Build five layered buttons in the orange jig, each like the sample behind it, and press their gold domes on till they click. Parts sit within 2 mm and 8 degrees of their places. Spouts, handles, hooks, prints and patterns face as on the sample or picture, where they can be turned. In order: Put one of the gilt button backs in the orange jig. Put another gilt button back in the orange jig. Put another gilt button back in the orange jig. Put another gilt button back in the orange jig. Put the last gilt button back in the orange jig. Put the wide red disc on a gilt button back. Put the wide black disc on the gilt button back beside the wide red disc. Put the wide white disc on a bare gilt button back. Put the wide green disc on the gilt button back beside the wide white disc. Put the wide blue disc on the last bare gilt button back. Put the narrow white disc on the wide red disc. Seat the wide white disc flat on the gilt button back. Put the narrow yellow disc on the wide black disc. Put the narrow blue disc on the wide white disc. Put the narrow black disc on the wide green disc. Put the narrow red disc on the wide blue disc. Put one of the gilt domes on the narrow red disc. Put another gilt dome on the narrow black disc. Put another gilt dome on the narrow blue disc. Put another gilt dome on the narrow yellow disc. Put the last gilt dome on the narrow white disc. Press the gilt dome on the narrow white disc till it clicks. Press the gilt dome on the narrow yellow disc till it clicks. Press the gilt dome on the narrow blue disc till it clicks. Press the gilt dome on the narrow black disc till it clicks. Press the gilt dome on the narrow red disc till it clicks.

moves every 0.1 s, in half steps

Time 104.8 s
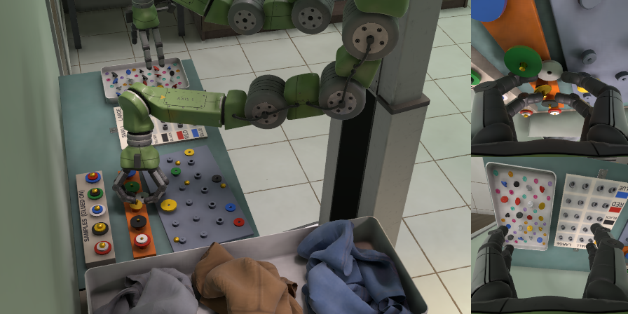C541 R438758666500600500538500408126t518426647i518574647m482574647r482426647e510718650 L443794548499591459600500498031t518523631i518476631m482483629r482516629e520727561

L504478498m500501499r500500499
L498462486m500501500r500501500
L490442464i500505498m500499500
L483446448m500499501
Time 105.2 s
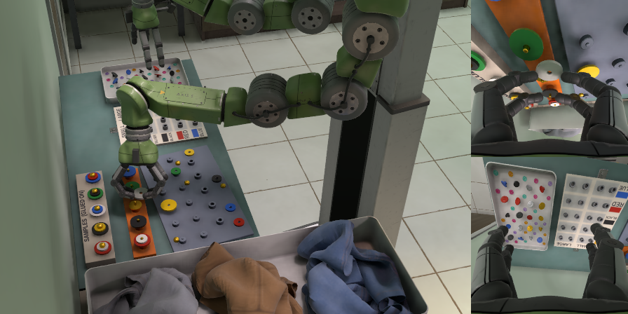C541 R438758666500600500538500408126t518426647i518574647m482574647r482426647e510718650 L443786544499591459600500498031t518523631i518476631m482483629r482517629e520725560

L483474445
L488498457t500497499
L495502478
hold
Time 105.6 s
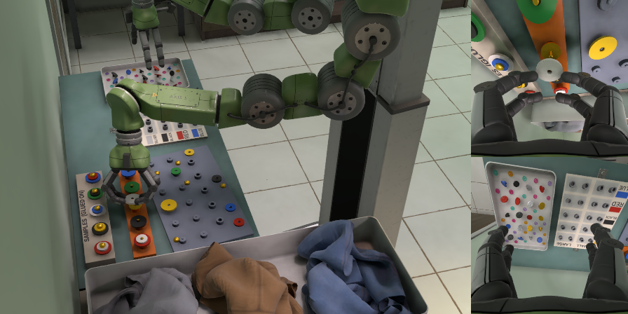C541 R438758666500600500538500408126t518426647i518574647m482574647r482426647e510718650 L439784536500592460600499498031t518523631i518476631m482482629r482518629e517723557

hold
hold
hold
L503506505509500502500
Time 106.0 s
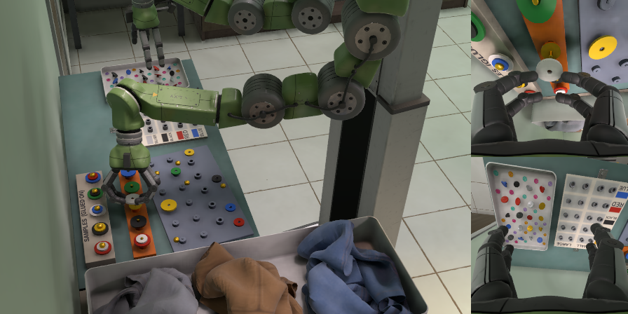C541 R439758666500600500538500408126t518426647i518574647m482574647r482426647e510718650 L440783536500591459600500498031t518523631i518476631m482482629r482518629e517724557

L504512511519500502500
L505514509523500503500
L505514507522500502500
L503514503514500501500
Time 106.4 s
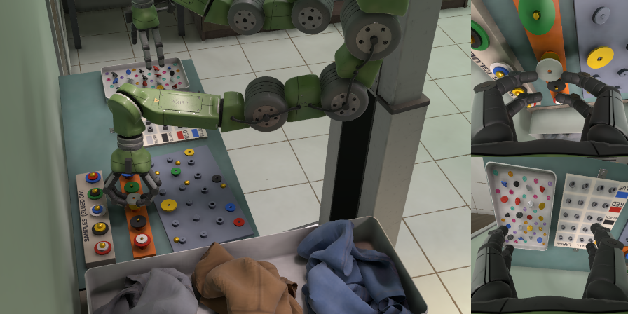C541 R438758666500600500538500408126t518426647i518574647m482574647r482426647e510718650 L440786538498596472600501498031t518523631i518476631m482482629r482518629e519724555

L503514500
L503518500
L503520500t500498499i500504498
L503514500t500499500i500501500
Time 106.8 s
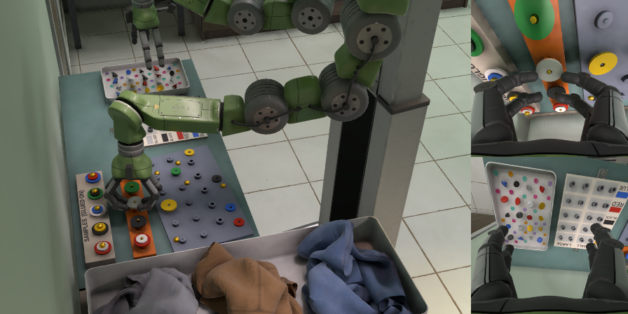C541 R438758666500600500538500408126t518426647i518574647m482574647r482426647e510718650 L440790539498597475600501498031t518523631i518476631m482482629r482518629e519725554

Lt500501500i500499500
L503500500i500498500m500498500r500502500
Lt500503500i500497500m500497500r500503500
Lm500494501r500506501
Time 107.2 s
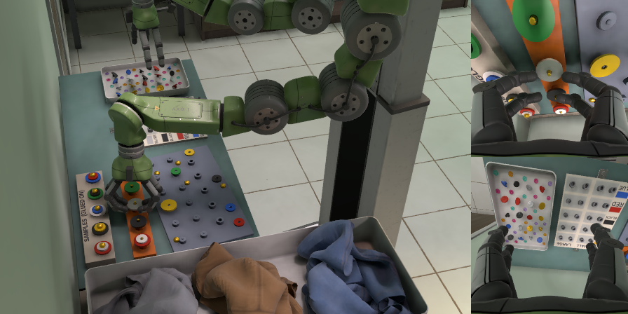C541 R438758666500600500538500408126t518426647i518574647m482574647r482426647e510718650 L440791539498597475600502498033t518524631i518475631m482481629r482519629e519726554

Li500500499r500506501
Li500501500m500496501
L501492498i500501500
L501484498t500499499
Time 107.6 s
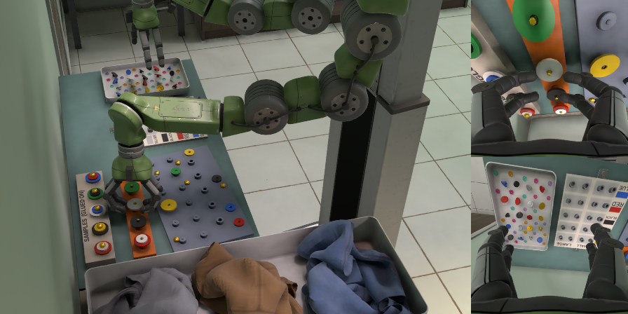C541 R438758666500600500538500408126t518426647i518574647m482574647r482426647e510718650 L440791539498597475600502498036t518526631i518474631m482476630r482524630e519726554

L503474500m500499500
L506468502t500496500i500503500m500503500r500498501
L517472521500496500500t500498500i500503499m500503499r500498500
L528482545501492498500t500496499i500506498m500506498r500495498
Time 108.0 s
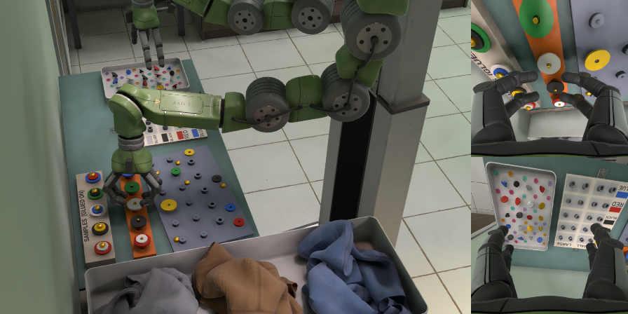C541 R438758666500600500538500408126t518426647i518574647m482574647r482426647e510718650 L441785540498597475600502499031t518523631i518476631m482477630r482524630e520724555

L542492569501488498500t500501500i500501500m500501500r500499500
L550496584501488498500t500499499i500503499m500503499r500497499e532506531
L555502591501488498500t500500501i500499501m500499501r500501501e535508530
L554502592501488498500t500499500i500502500m500502500r500498500e532506531
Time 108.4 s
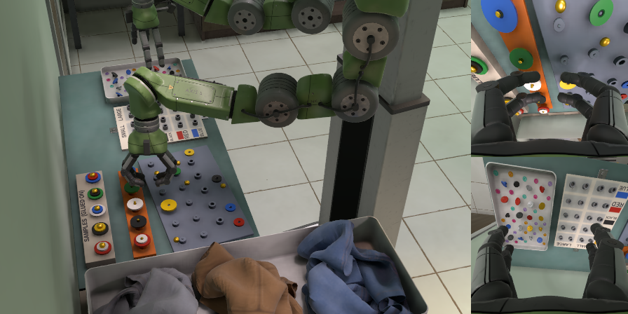C541 R439758666500600500538500408126t518426647i518574647m482574647r482426647e510718650 L450784557501597475600501507027t518522630i518479630m482480629r482521630e526725560

L554506592501488498500t500500501i500499501m500498501r500501501
L553508591501488498500
L553510591501488498500
L554510589501488498500
